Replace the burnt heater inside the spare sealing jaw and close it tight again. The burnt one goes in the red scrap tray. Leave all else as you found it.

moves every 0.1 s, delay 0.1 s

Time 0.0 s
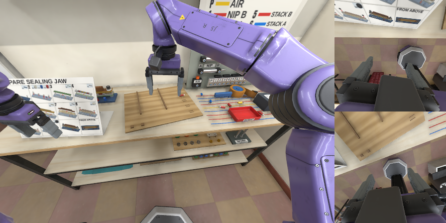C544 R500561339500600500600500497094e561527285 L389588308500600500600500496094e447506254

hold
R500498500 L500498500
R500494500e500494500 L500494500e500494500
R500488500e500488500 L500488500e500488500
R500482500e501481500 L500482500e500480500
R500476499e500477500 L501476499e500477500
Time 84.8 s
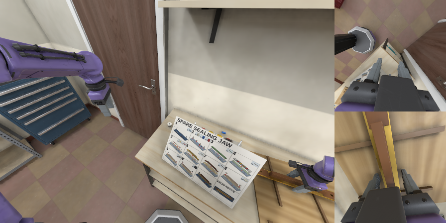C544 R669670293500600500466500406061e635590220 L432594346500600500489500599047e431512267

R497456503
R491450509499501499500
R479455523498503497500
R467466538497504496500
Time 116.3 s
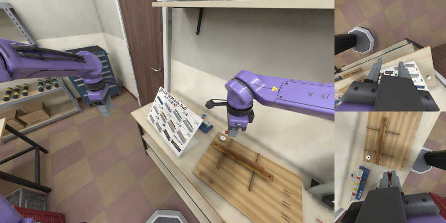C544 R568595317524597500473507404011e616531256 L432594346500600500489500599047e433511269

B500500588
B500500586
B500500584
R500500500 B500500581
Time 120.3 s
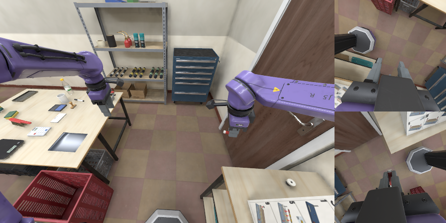C544 R568595317524597500473507404011e615531258 L432594346500600500489500599047e432511266

B503500498
B500500492
B500500483
B500500472
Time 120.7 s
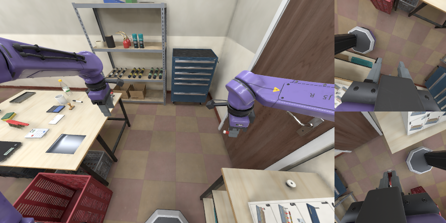C544 R568595317524597501473508404011e616532260 L433593347500600500489500599047e432512268

L502501502 B500500463
R502501501 B500500454
L502499500 B500500447
R501499498 B500500439
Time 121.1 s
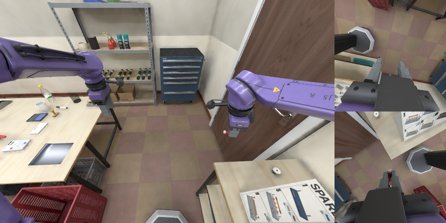C544 R569595317524597500473507404011e616532258 L433594346500600500489500599047e432511266

L501499499 B500500433
L501500500 B499500427
R501500500 B500500422
R501500499 B500500418
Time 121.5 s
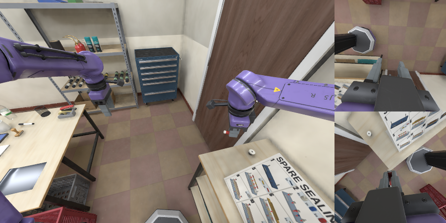C544 R569595317524597501473507404011e616532258 L433594347500600500489500599047e432512267

B500500416
B500500415
B500500415
L500500500 B500500415
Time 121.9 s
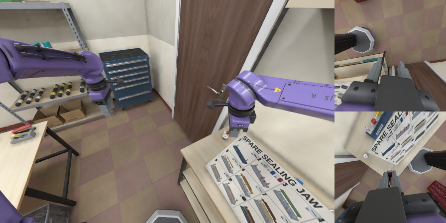C544 R569595316524597501473507404011e616532258 L433594347500600500489500599047e432512267

L500500500 B500500417
B500500420
B500500424
B500500429
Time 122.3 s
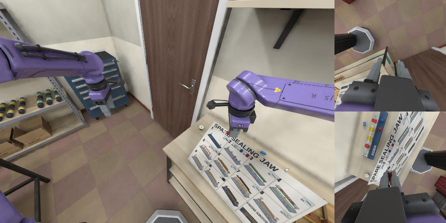C544 R569595316524597501473507404011e616532258 L433594347500600500489500599047e432512267

B500500435
B500500442
B500500450
L498500499 B500500458
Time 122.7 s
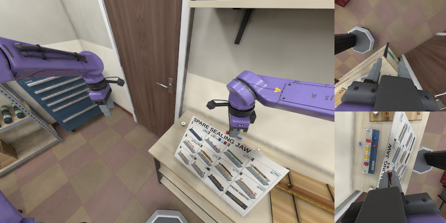C544 R569595316524597501473507404011e615532258 L433594347500600500489500599047e432512267

R498500500 B500500467
B500500476
R498499501 B500500486
L498500500
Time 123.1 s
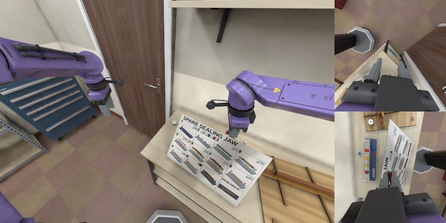C544 R568595317524597501473508404011e615532259 L433593346500600500489500599047e432512267

hold
R499500500
hold
hold
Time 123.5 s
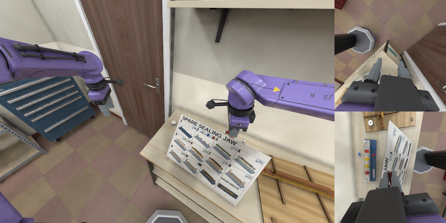C544 R568595317524597501473507404011e615531259 L432594346500600500489500599047e432512267

R510502508500502501500
R520504517500504502500
R535507530499506503500
R545508539499508503500
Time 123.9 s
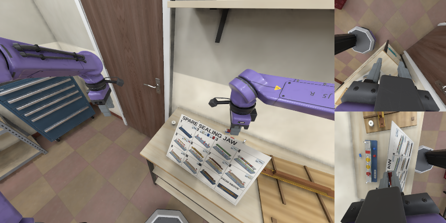C544 R576596324522598499467506406011e617533260 L433593346500600500489500599047e432512267

R553510545499510503500
R555511547499511503500
R555517547499510503500
R553524545499509503500
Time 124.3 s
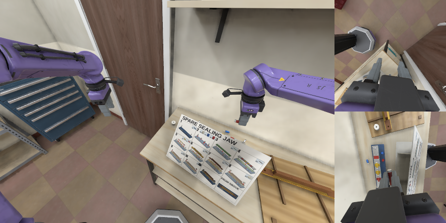C544 R595601341516598493455502411011e616537265 L432593346500600500489500599047e432511267

R546536539499508502500
R538546531500506501500
R527556522500504500500
R518562514501502500500
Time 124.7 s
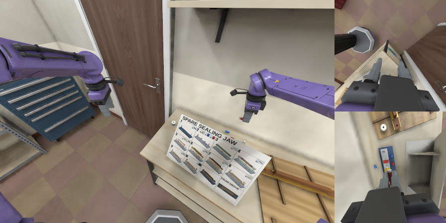C544 R607615351514599491449499414011e615546275 L432594346500600500489500599047e432511267

R511565508501501500500
R507566505
R505566504
R505565503
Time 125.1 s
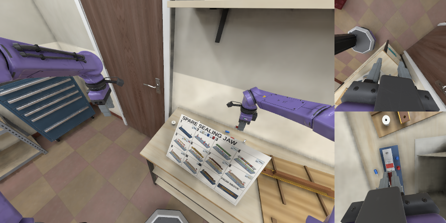C544 R611639354514599491448500414011e615557280 L432593346500600500489500599047e432512267

R504555503
R502542502
R500524502
hold
